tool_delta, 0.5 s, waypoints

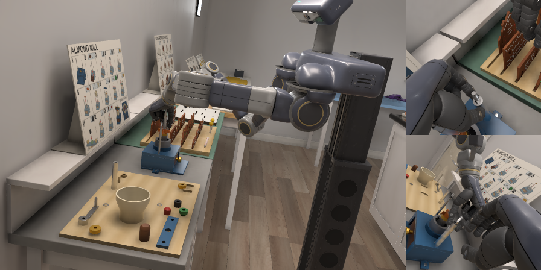R -30 333 1506, -27 85 -45, -39 -53 -75, 20, tips 15 30 124, 21 64 125, 4 64 125, -12 65 122, -28 67 109. L -91 398 1400, 21 94 28, 79 1 -61, 4, tips 16 -33 125, 16 -59 126, 7 -45 63, -10 -43 56, -22 -42 50. Base. Camera 549, 4 29 96, 99 -13 0

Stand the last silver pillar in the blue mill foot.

R500500500500500500501t500500500i500500499m500501499r500500500l500501500 L500500500500500500510t500507500i500492500m500500505r500501503l500501503 B500500500
